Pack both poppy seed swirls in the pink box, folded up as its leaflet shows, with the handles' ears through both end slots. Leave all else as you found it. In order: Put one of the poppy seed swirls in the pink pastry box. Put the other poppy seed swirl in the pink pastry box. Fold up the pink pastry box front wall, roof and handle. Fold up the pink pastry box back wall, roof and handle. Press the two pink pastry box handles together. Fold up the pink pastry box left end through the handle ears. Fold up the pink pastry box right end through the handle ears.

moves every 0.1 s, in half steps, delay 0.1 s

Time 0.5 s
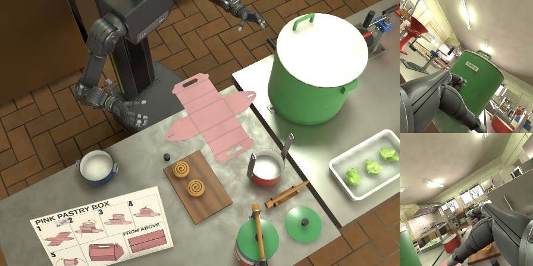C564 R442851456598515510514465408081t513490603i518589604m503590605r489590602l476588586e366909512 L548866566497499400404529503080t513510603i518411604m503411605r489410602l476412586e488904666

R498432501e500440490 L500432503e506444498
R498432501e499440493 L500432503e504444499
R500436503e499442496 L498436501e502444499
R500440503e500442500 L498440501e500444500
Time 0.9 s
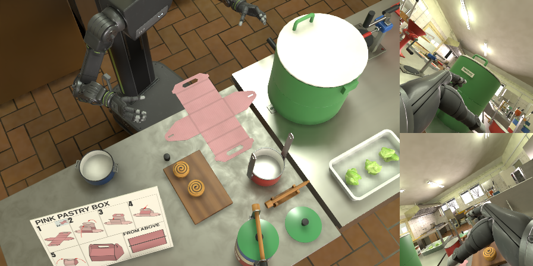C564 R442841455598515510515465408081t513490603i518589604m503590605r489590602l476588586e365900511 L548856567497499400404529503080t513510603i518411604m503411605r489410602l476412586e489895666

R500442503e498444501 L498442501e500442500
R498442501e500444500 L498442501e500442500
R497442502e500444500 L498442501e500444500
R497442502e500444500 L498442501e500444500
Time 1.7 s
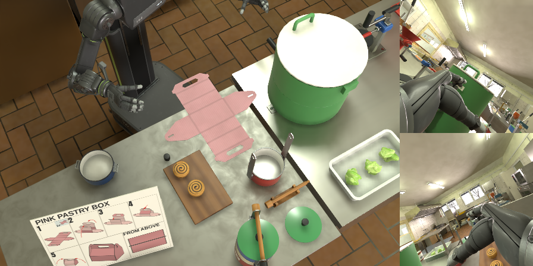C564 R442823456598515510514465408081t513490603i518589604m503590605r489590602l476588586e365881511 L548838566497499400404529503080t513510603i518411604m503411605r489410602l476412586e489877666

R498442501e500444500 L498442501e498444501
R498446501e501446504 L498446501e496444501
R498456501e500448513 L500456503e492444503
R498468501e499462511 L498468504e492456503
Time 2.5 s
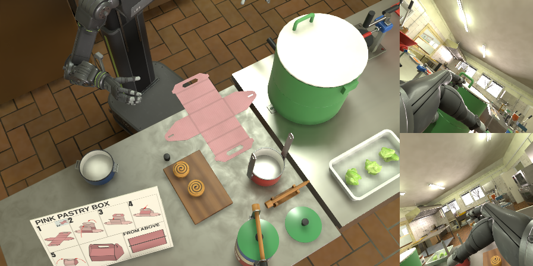C564 R442811456598515509514465408081t513490603i518589604m503590605r489590602l476588586e365870513 L548826567497499400404529503080t513510603i518411604m503411605r489410602l476412586e488865666

B502498497
R498498504 L498498501 B508492487
B518483472
R498504491 B527473457
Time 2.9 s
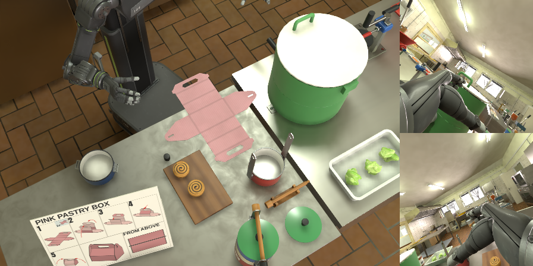C564 R438810453599515507512464407081t513490603i518589604m503590605r489590602l476588586e362870510 L548826561494499400404529505080t513510603i518411604m503411605r489410602l476412586e491865658

B534465445
B539460437
B541458433
B539458435
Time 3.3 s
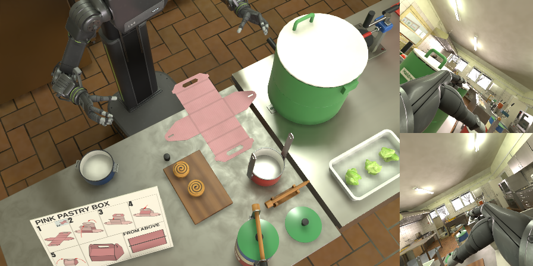C564 R414811428598515490496465406081t513490603i518589604m503590605r489590602l476588586e348870498 L540826515477499403407529522080t513510603i518411604m503411605r489410602l476412586e502865619

B535463442
B529470452
B521479466
B511489482
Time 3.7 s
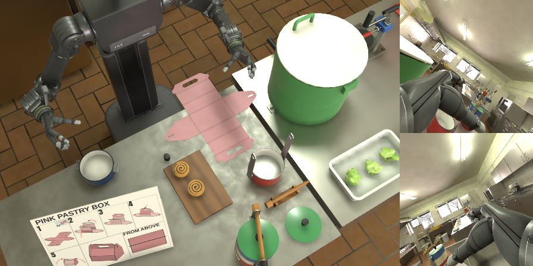C564 R385812409595515474480465408081t513490603i518589604m503590605r489590602l476588586e335870491 L525826475461500408412529537080t513510603i518411604m503411605r489410602l476412586e505865589

hold
hold
hold
hold
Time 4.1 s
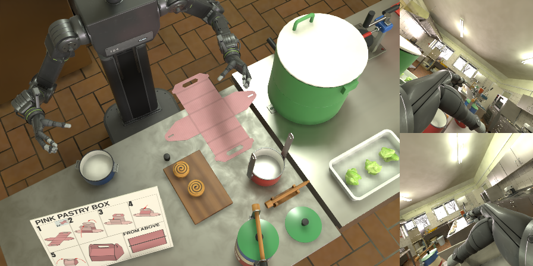C564 R383811410595515472479464409081t513490603i518589604m503590605r489590602l476588586e334870491 L524826472460499408412529538080t513510603i518411604m503411605r489410602l476412586e505865587

hold
hold
hold
hold
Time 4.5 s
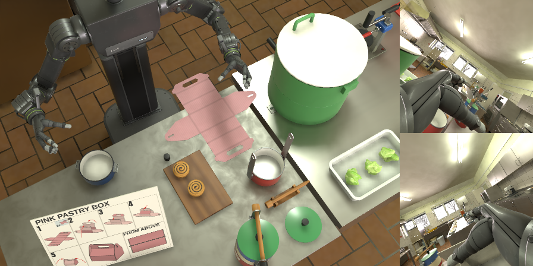C564 R383811408595515472479465409081t513490603i518589604m503590605r489590602l476588586e334870490 L524826471460499408412529538080t513510603i518411604m503411605r489410602l476412586e505865586

R510508499501500503500 L500506496501502498500
R523520488502500504500 L499516481505502496500
R546542473505502507500 L498532460510504494500
R566560462506502510500 L498544441514506492500
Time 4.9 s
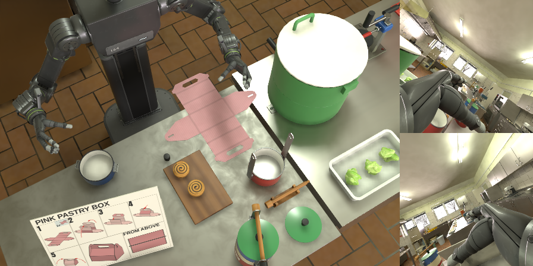C564 R385813408595517472479465409081t513490603i518589604m503590605r489590602l476588586e335870490 L524827470459501409413530539080t513510603i518411604m503411605r489410602l476412586e507865585

R582574455506502513500 L498556427518508489500
R591580456507502516500 L497562422520508489500
R597582461507502516500 L493564420520508489500
R600584471508504518500 L489564420520508489500
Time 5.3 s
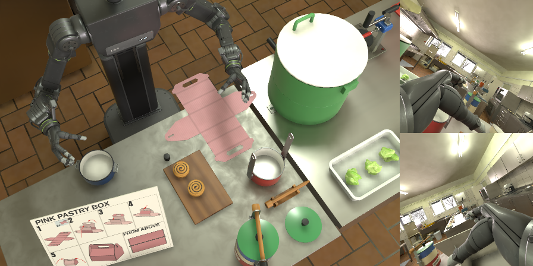C564 R398825400593524472480467408081t513490603i518589604m503590605r489590602l476588586e342873486 L523837458456511411416530546080t513510603i518411604m503411605r489410602l476412586e512865576

R603584479508504518500 L485564419521510487500
R604584484508502518500 L481564417521510487500
R606582492509502517500 L478566418521510487500
R608584501509502517500 L474566418521508487500
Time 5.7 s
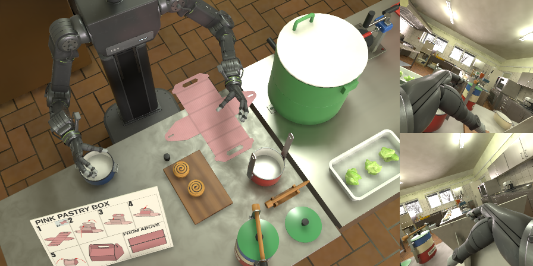C564 R414839396590534471482469407081t513490603i518589604m503590605r489590602l476588586e354877485 L521847445452524415421530553080t513510603i518411604m503411605r489410602l476412586e517865564

R609582508509502517500e578520513 L469566417521508487500
R607582516507502516500e563514511 L467566418521508487500
R604582524507502516500e543508509 L462566418523508488500
R601582533509502517500e527504504 L458566418522510490500
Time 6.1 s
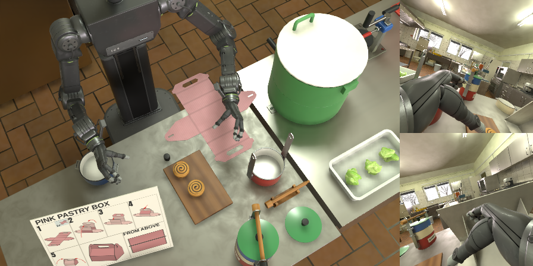C564 R431853397586543472483472405081t513490603i518589604m503590605r489590602l476588586e365880487 L516859431450536421425529560080t513510603i518411604m503411605r489410602l476412586e517865552

R599582541509502517500e521502500 L455564418520510489500
R597582547509502517500e517502498 L451566421521510487500
R592584556507502516500e515502497 L448566423521508487500
R587582562507502516500e514500496 L443564423521508487500
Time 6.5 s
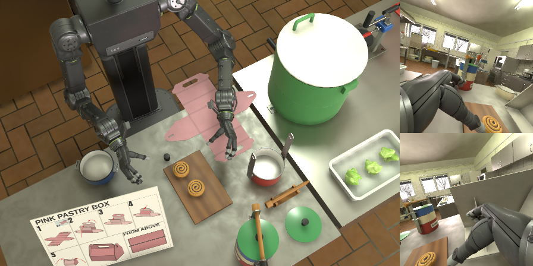C564 R448867403581552473484475404081t513490603i518589604m503590605r489590602l476588586e368880487 L509870419449548429431526567080t513510603i518411604m503411605r489410602l476412586e515865538

R581580568507502516500e513498494 L439564425521508487500
R575576569507502516500e513498489 L439560430520508489500
R561562561506502513500e510496483 L447550444515508490500
R545546547504500509500e507496481 L460536458511506493500
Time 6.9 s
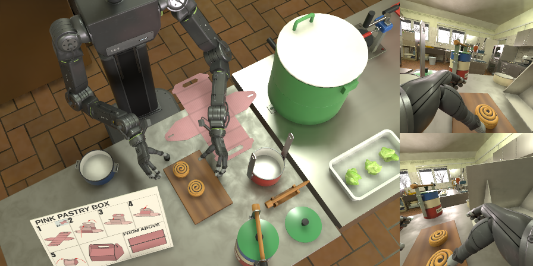C564 R461880413576560474484478404081t513490603i518589604m503590605r489590602l476588586e370880487 L500881407449559437435522573080t513510603i518411604m503410605r489410602l476412586e510864525

R525526528503500506500e503496483 L476520477
L487510490
L495502497
L496498500501500498500
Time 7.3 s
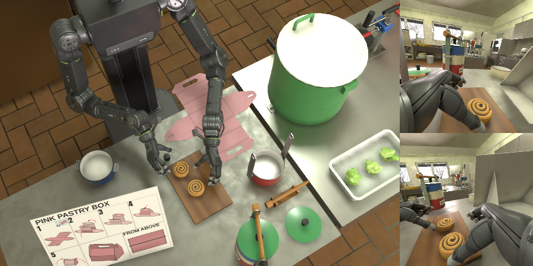C564 R465885417574563475485479403081t513490603i518589604m503590605r489590602l476588586e371880485 L497885403449562440437521575080t513510603i518411604m503410605r489410602l476412586e508864522

L497498501
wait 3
R498498503 L498498503
L498496503
hold
hold
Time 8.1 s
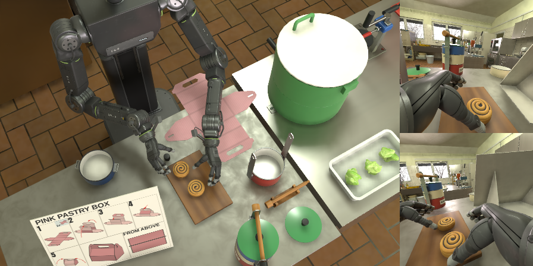C564 R465885418574563475485479403081t513490603i518589604m503590605r489590602l476588586e370880485 L496885403450563441438521575080t513510603i518411604m503410605r489410602l476412586e508864522

hold
R505506499e504498493 L493506496
R514514496e506494485 L487514490
R528530491e518492478 L480530479
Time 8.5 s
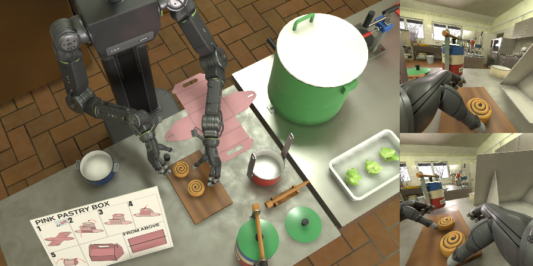C564 R466886417574563475485479403081t513490603i518589604m503590605r489590602l476588586e371879484 L496885402450563441438521575080t513510603i518411604m503410605r489410602l476412586e507864521

R540542486e527490469 L474544469
R545548487e531488467 L472548465
R543544486e534490473 L472546465
R531534490 L477534475
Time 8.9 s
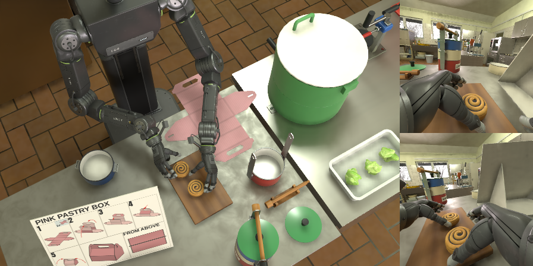C564 R473893415574563475485479403081t513490603i518589604m503590605r489590602l476588586e375878480 L492893397449563441438521575080t513510603i518411604m503410605r489410602l476412586e502864515

R519522495 L484522484
R510512499 L490512494
R504504500
hold
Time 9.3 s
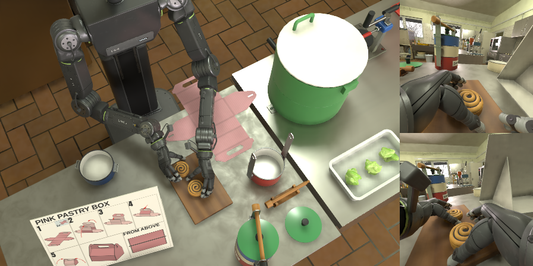C564 R476896414574563475485479403081t513490603i518589604m503590605r489590602l476588586e378878479 L490896395450563441438521575080t513510603i518411604m503410605r489410602l476412586e499864513

hold
hold
Rt500505501i500495501m500494500r500495500l500496502 Lt500495501i500505501m500506500r500506500l500504502
Rt500511501i500489501m500489500r500489500l500492504 Lt500489501i500511501m500511500r500511500l500508504
Rt500511501i500487501m500488500r500488500l500492504 Lt499489501i500513501m500512500r500512500l500508504
